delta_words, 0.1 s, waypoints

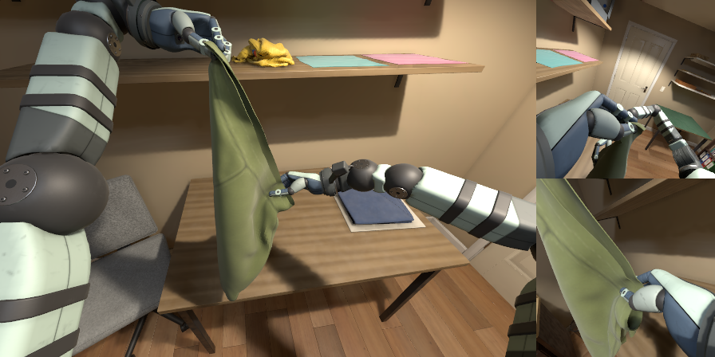R 16 329 336, -75 45 -48, -54 0 84, 0, tips 19 56 96, 17 69 108, 4 35 103, -11 56 102. L -69 30 327, 57 34 -75, -80 1 -60, 0, tips 10 -32 105, 18 -41 105, 3 -42 106, -11 -38 102. Base. Head -5 38. Camera 1515, 0 62 79, 100 0 0

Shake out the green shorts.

R right 0 ccw 1t497509494i500495500m500494496r500500500 L right 0 tipaway 0t508466482i497520489m501512493r500500500 B501500500
